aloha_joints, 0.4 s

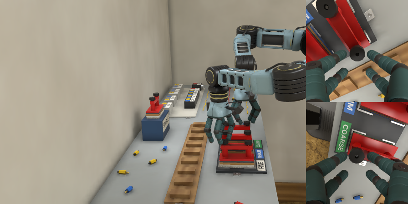R joints 97 18 -104 112 -88 77 -105, 357 1 105, 0 0 -100, 95 30 0, 33, tips 19 -24 131, 19 25 131, -19 24 131, -19 -24 131. L joints 80 58 -86 111 -97 88 111, 448 228 106, 0 0 -100, 53 85 0, 33, tips 19 24 131, 19 -25 131, -19 -25 131, -19 24 131. Torso joints 742. Base. Camera 387 1659 596, 19 -95 -24, -98 -18 -6
[1.401, 1.006, -1.507, 1.930, -1.689, 1.527, 1.933, 0.30, 0.019, 0.024, 0.131, 0.019, -0.025, 0.131, -0.019, -0.025, 0.131, -0.019, 0.024, 0.131, 1.692, 0.320, -1.816, 1.947, -1.538, 1.336, -1.838, 0.30, 0.019, -0.024, 0.131, 0.019, 0.025, 0.131, -0.019, 0.024, 0.131, -0.019, -0.024, 0.131, 0.742, 0.000, 0.000, 0.000]

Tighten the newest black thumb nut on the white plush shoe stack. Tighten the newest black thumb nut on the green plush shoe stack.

[1.406, 1.049, -1.496, 1.923, -1.672, 1.535, 2.872, 0.30, 0.019, 0.025, 0.131, 0.019, -0.025, 0.131, -0.019, -0.024, 0.131, -0.019, 0.024, 0.131, 1.688, 0.275, -1.796, 1.873, -1.523, 1.352, -2.855, 0.30, 0.019, -0.024, 0.131, 0.019, 0.025, 0.131, -0.019, 0.025, 0.131, -0.019, -0.025, 0.131, 0.738, 0.000, 0.000, 0.000]
